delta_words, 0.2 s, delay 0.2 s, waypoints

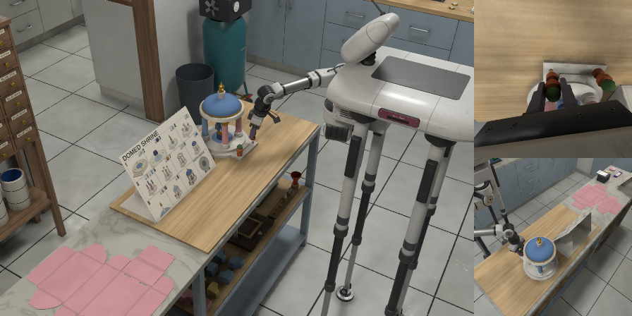R 76 1397 1987, -24 97 7, -27 0 -96, 28. Base. Camera 1477, 0 61 79, 100 0 0

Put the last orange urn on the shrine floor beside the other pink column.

R down 26 close 28 B500500500
